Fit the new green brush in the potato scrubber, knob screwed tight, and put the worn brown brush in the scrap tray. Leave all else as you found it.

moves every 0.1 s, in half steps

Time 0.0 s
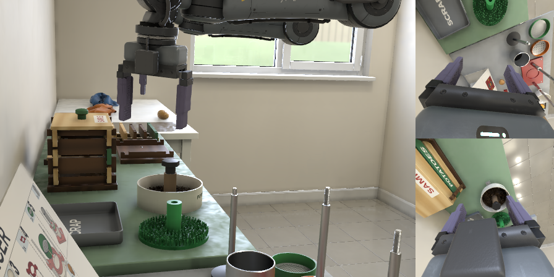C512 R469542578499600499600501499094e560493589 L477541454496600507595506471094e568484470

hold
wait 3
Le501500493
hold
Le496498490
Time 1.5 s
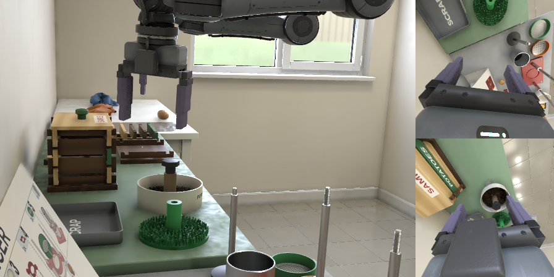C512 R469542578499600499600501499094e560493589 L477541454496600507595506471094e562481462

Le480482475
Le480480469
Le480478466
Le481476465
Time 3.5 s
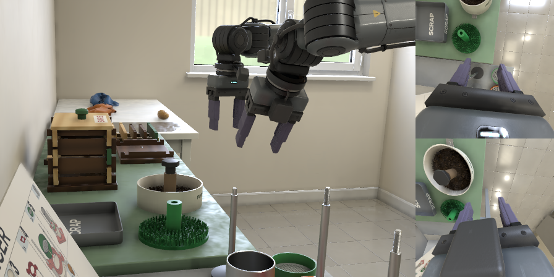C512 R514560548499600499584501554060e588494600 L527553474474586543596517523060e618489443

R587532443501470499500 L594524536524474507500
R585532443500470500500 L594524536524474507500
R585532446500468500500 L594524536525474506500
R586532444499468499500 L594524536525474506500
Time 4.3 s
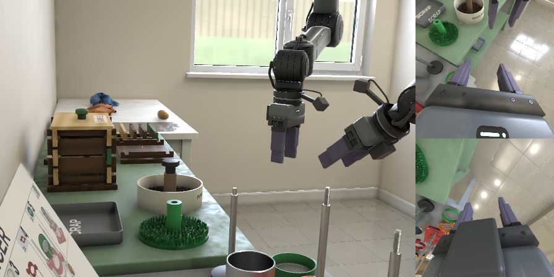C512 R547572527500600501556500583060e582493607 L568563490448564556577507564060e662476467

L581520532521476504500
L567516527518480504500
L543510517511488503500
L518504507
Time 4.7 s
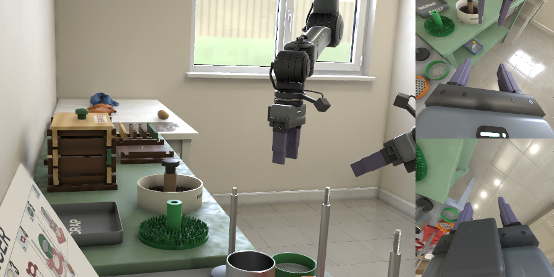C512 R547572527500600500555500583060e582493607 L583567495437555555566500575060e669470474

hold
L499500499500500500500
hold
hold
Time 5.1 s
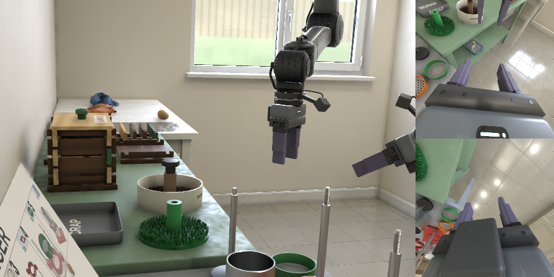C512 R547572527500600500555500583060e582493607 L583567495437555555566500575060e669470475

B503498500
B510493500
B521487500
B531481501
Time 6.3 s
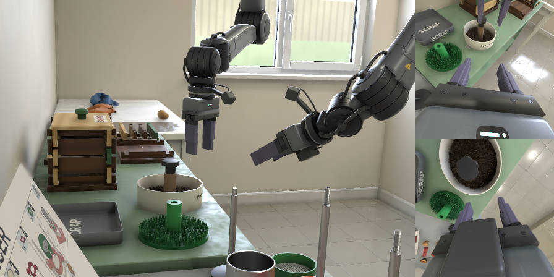C512 R493572543500600500555500584060e529493623 L529567511437555555566500575060e616470491

L503500500 B537477501
B528482500
B518488500
B508495500
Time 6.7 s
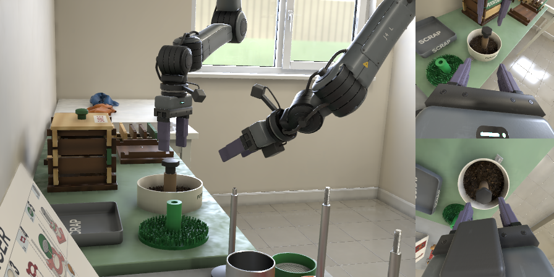C512 R478572547500600500555500584060e514493627 L514567516437555555566500575060e601470496

hold
hold
hold
hold
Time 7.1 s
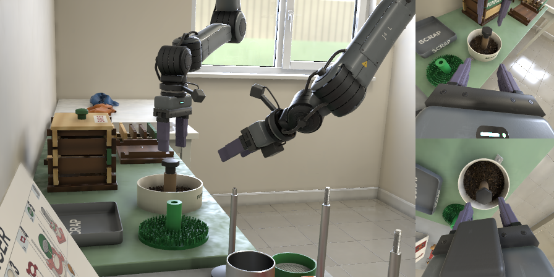C512 R479572547500600500555500584060e514493627 L515567516437555555566500575060e601470496

hold
hold
R500518500500504500500
R499538501500508500500
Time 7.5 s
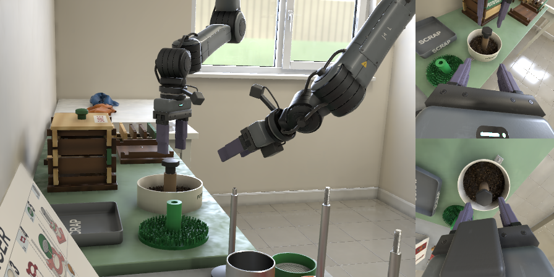C512 R479575547500600500557500582060e513494627 L514567516437555555566500575060e601470496

R500550500500510500500
R499552499500510500500
R497548500500508500500
R499540501499508501500
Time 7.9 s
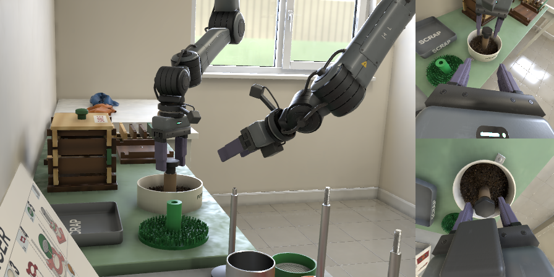C512 R478586547500600500562500578060e512494623 L514567516437555555566500575060e601470496

R500524500
hold
hold
R501498501500500500472
R501500501
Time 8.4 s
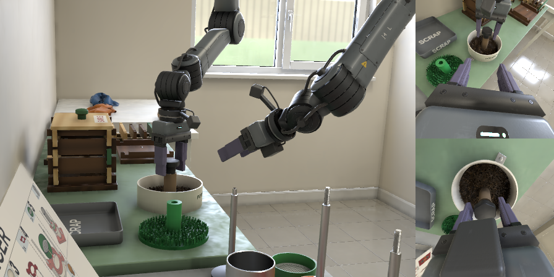C512 R478588547500600500563500577060e512494622 L514567516437555555566500575060e601470496

hold
hold
hold
hold
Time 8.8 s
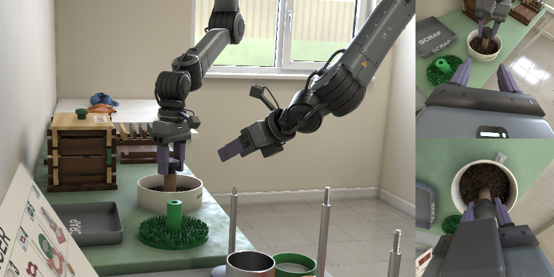C512 R478588547500600500563500577043e512494622 L514567516437555555566500575060e601470496

hold
hold
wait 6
R501500501501470499500
R501500501501438499500
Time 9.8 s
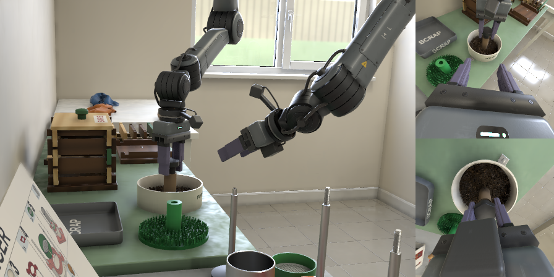C512 R478588547500600500551500586042e511494623 L514567516437555555566500575060e601470496

R501498501501414499500
R501498501501400499500e445498513
R501498501501392499500
R501498501500390500500
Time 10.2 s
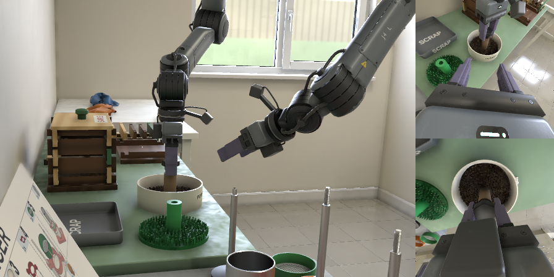C512 R478588547500600500478500597042e501494625 L514567516437555555566500575060e601470496

R500498500500392500500
R500498500501392501500
R500498500501392501500e428486490
R501498499500392500500
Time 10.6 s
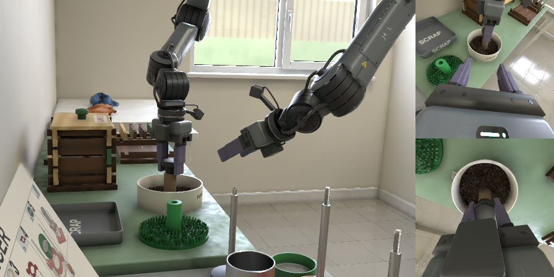C512 R478588547500600500413500550042e487492624 L514567516437555555566500575060e601470496

R501496499500392500500
R501496499500394500500
R501496499500394500500
R501496499500392500500e435472472
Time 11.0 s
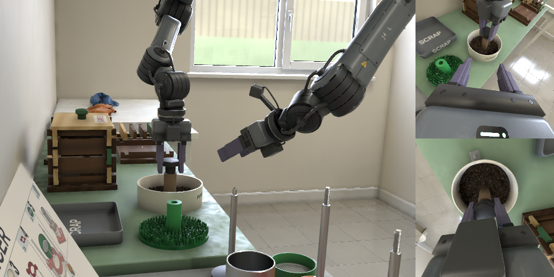C512 R478588547500600500404500470042e473487620 L514567516437555555566500575060e601470496

R501496499500392500500
R501496499500392500500
R501496499500392500500
R501496499500394500500
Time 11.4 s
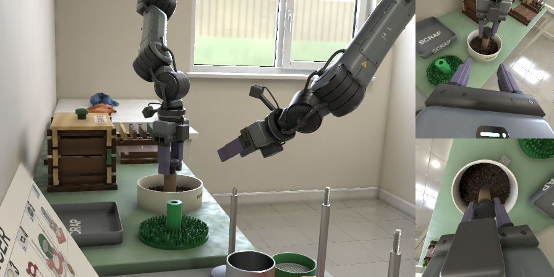C512 R478588547500600500457500410042e460481613 L514567516437555555566500575060e601470496

R503496500500394500500
R503496500500392500500e458464458
R503496500500392500500
R503496500500392500500
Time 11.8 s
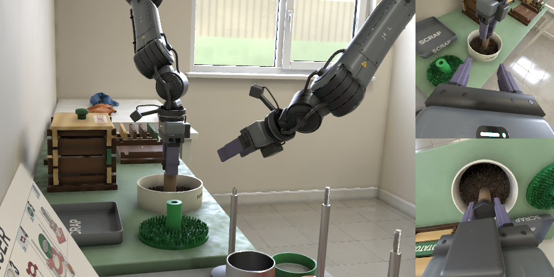C512 R478587547500600500536500407042e452474603 L514567516437555555566500575060e601470496

R503496500500392500500
R501496501500392500500e480472466
R501496501500394500500e492488489
R501496501500394500500e499498501
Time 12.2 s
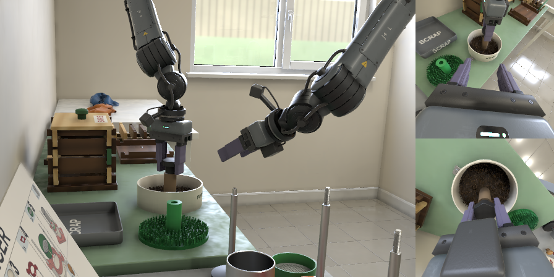C512 R478587547500600500593500463042e448468596 L514567516437555555566500575060e601470496

R501496501500392500500e499498501
R501496501500392500500e497496500
R501496501501392499500e496496499
R500496503501396499500e500502506
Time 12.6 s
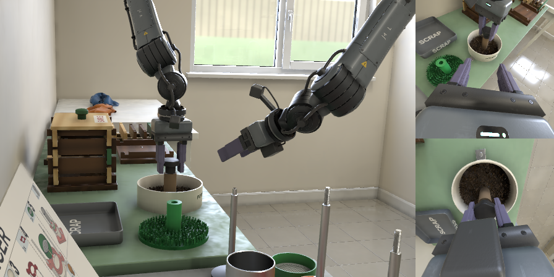C512 R478587547500600500590500543042e448468596 L514567516437555555566500575060e601470496

R500496503500408500500e499498501
R500496503500428500500
R499496501500458500500
hold
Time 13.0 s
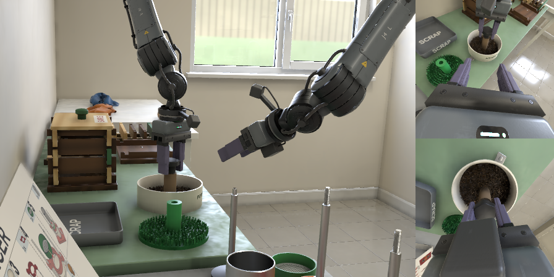C512 R479587547500600500563500578042e447466594 L515567516437555555566500575060e600470496

hold
R499496501500502500511
hold
hold
hold
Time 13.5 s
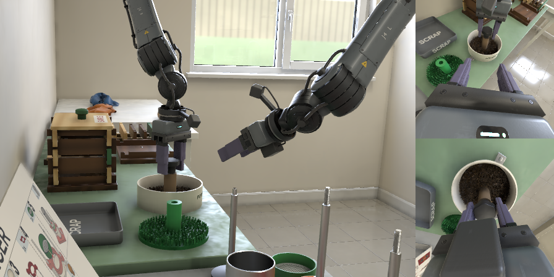C512 R479587547500600500563500578053e447466594 L514567516437555555566500575060e600470496

R499498499500506500500
R501500499500530500500
R501502499500560500500
R500502500500584500500
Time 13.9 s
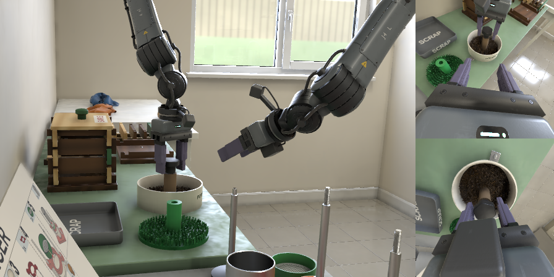C512 R479587547500600500579500561053e448468597 L514567516437555555566500575060e600470496

R500500500500600500500
R500500500500608500500
R500502500500608500500
R500502500500608500500
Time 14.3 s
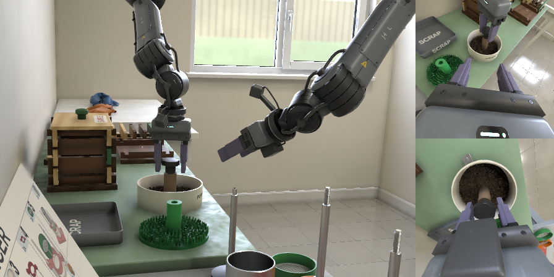C512 R479587547500600500599500487053e454476607 L514567516437555555566500575060e600470496

R500500500500608500500e547536544
R500500500500606500500
R501502501500606500500
R501502499500608500500
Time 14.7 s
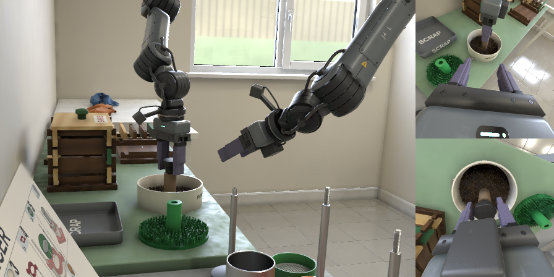C512 R479587547501600500558500419053e464483616 L514567516437555555566500575060e600470496

R500500500501608501500
R500500500501608501500
R501500499499606501500
R501500499499606501500
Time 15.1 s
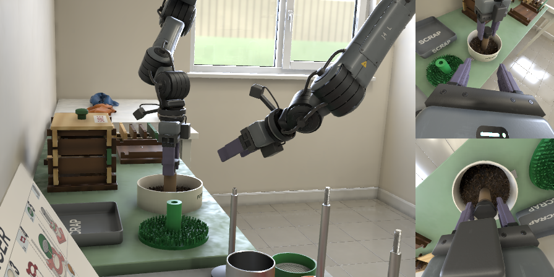C512 R479587547500600500480500402053e477489622 L514567516437555555566500575060e600470496

R500500500500608500500
R500500500500608500500
R500500500501606501500
R501500499501606501500
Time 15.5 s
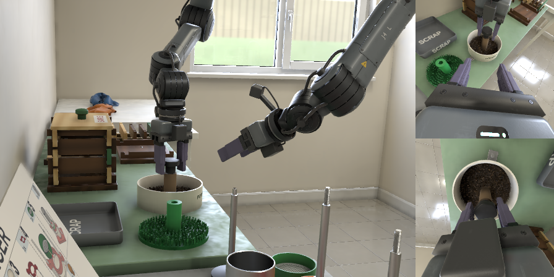C512 R478587548500600500414501448053e491492625 L514567516437555555566500575060e600470496

R500500497499606501500
R500500500499608501500
R500500500501608501500
R500500497500606500500
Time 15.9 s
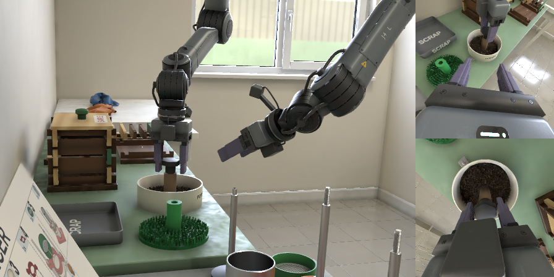C512 R479587547500600500404500528053e505494624 L514567516437555555566500575060e600470496

R499500499499606501500
R500500500501606501500
R501498499501606501500
R500500500500606500500
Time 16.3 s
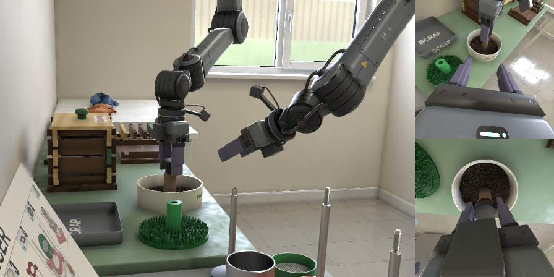C512 R479587547500600500454500589053e516494620 L514567516437555555566500575060e600470496

R499500501500606500500
R500500500501608501500
R500500497501604501500
R500500500501590501500
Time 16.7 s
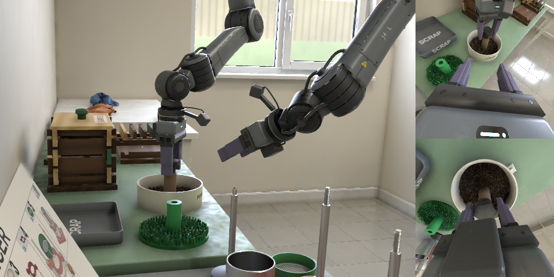C512 R479587547501600500534500594053e526493611 L514567516437555555566500575060e600470496

R500500500501572501500
R500500500501540501500
R500500500500512500500
hold
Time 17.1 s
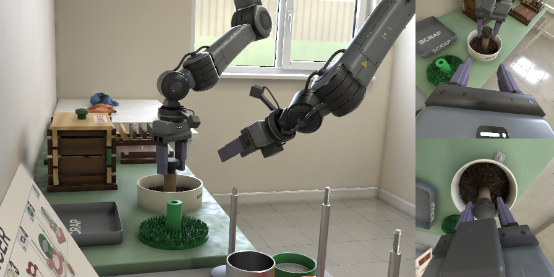C512 R479587547500600500564500577053e530492606 L514567516437555555566500575060e600470496

R500500500500498500479
hold
hold
hold
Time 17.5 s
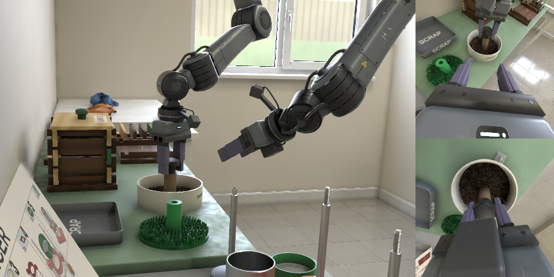C512 R479587547500600500563500578043e530492606 L514567516437555555566500575060e600470496

hold
hold
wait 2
R501500501500470500500
R501500501500438500500
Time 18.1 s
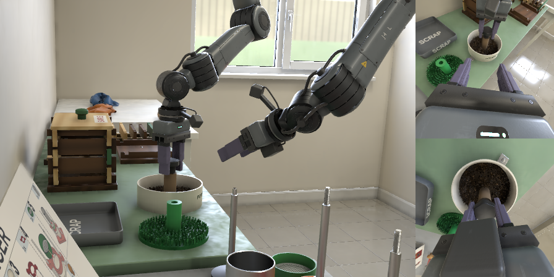C512 R479587547500600500550500586042e529492607 L514567516437555555566500575060e600470496

R500498500500414500500
R500498500500400500500
R500498500500392500500
R500498500500390500500
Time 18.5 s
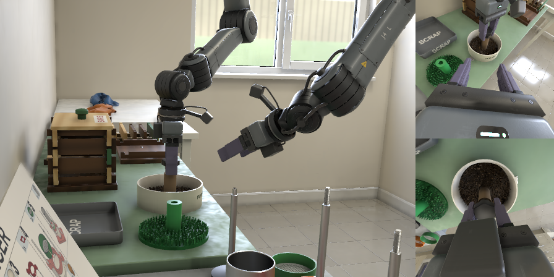C512 R479587547500600500478500598042e521494616 L514567516437555555566500575060e600470496

R499498499500390500500
R499498499500390500500
R500498497500392500500
R500498497500392500500
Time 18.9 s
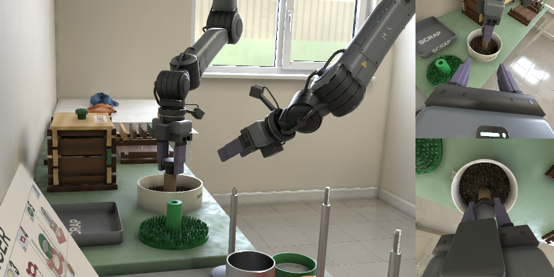C512 R478587548500600500414500550042e511494623 L514567516437555555566500575060e600470496

R500498497500392500500
R501496496499392499500
R501496496499392499500
R503496497499390499500
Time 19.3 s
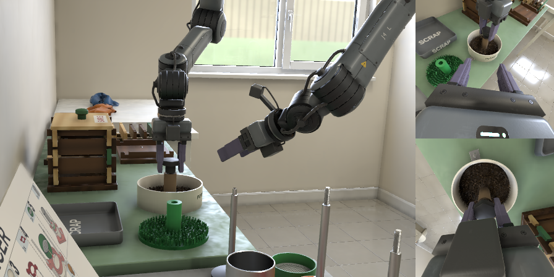C512 R478587548500600500404500471042e499493625 L514567516437555555566500575060e600470496

R503496497499392499500
R503496497500392500500
R504496496500392500500
R506496497500394500500
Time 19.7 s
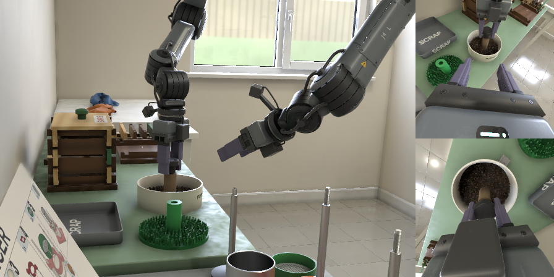C512 R478587547499600500457500410042e484491624 L514567516437555555566500575060e600470496

R504496499500394500500
R504496499501392499500
R506496500501392499500
R506496500501394499500
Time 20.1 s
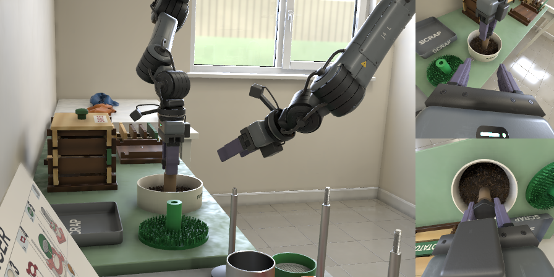C512 R478587547500600500537500407042e470486619 L514567516437555555566501575060e600470496

R506496500501394499500
R504496501501392499500
R504496501501392499500
R504496501500392500500
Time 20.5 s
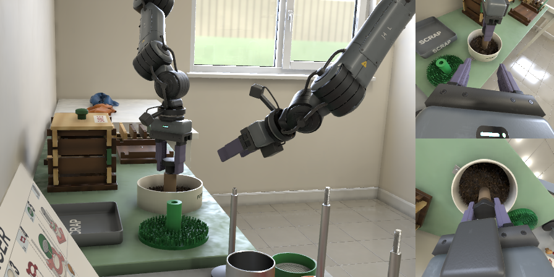C512 R478587547500600499593500464042e458479611 L514567516437555555566500575060e600470496

R503496503500392500500
R503496503501394501500
R503496503501394501500
R500496503501396501500
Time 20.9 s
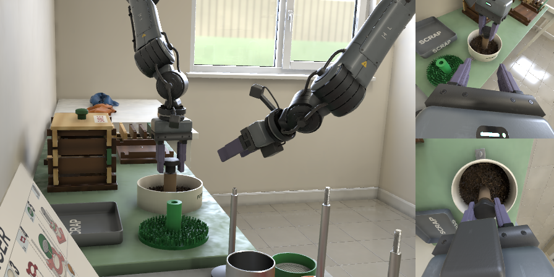C512 R479587547500600500590500543042e450472602 L514567516437555555566500575060e600470496

R500496503501408501500
R500496503501428501500
R500496503500458500500
hold
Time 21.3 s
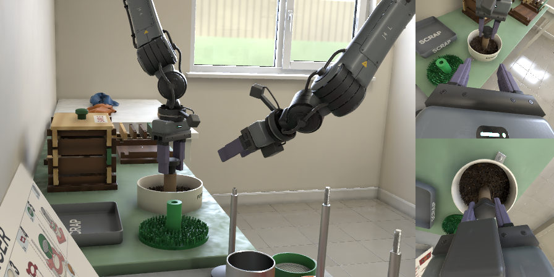C512 R479587547500600500563500578042e447466594 L515567516437555555566500575060e600470496

hold
hold
R499496501501502501511
hold
hold
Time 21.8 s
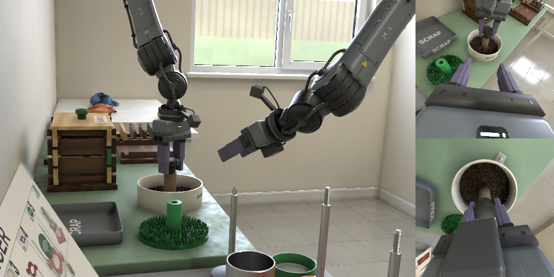C512 R479587547500600500562500578042e447466594 L515567516437555555566500575060e600470496

hold
hold
hold
R503500497499518499500
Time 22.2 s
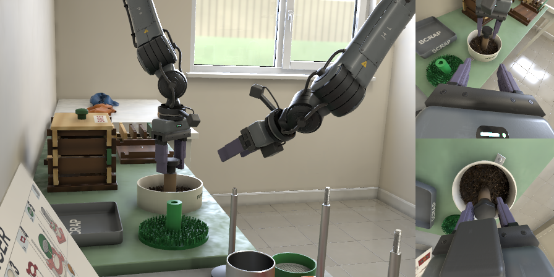C512 R478587547500600501563500578053e447466594 L514567516437555555566500575060e600470496

R501500499499546499500
R500500500500572500500
R500502500500594500500
R501502499499604501500
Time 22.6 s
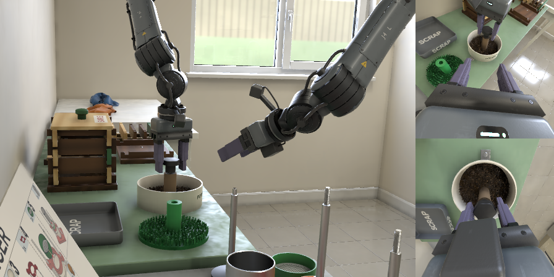C512 R479587547501600500593499537053e450471601 L514567516437555555566500575060e600470496

R500502500501606501500
R500500500500608500500
R500500500499608501500e542538548
R501502501500608500500
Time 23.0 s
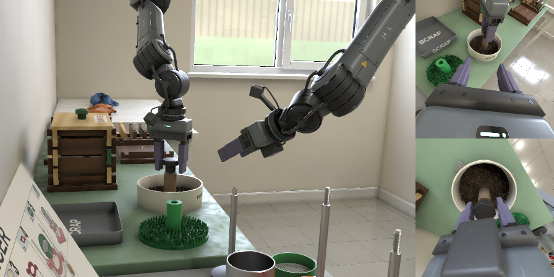C512 R479587547500600500591500458053e458479611 L514567516437555555566500575060e600470496

R500502500500608500500
R499500499500606500500
R500500500500608500500
R500502500501608501500
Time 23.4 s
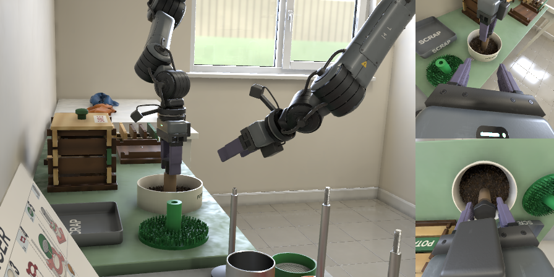C512 R479587547501600500530500405053e469485618 L514567516437555555566500575060e601470496

R501500499501606501500
R501500499499606501500
R500500500499608501500
R500500500500608500500
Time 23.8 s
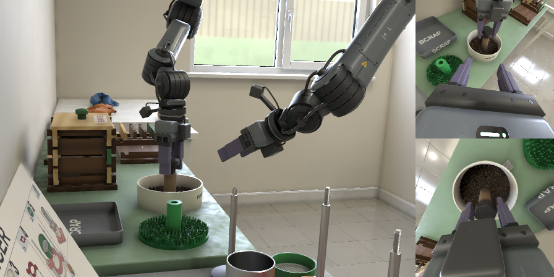C512 R479587547500600500451500413053e482490623 L514567516437555555566500575060e601470496

R501500499500606500500
R500500500501606501500
R500500500501606501500
R500500497499608501500
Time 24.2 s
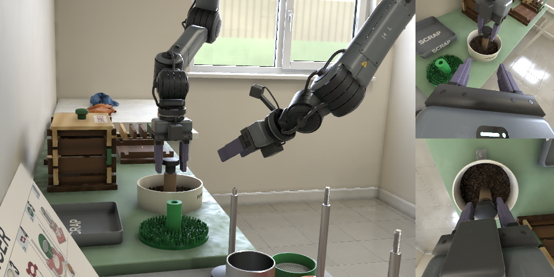C512 R479587547501600500403501476053e497493625 L514567516437555555566500575060e601470496

R500500500499608501500
R500498500500606500500
R501498499501606501500
R500500497501606501500
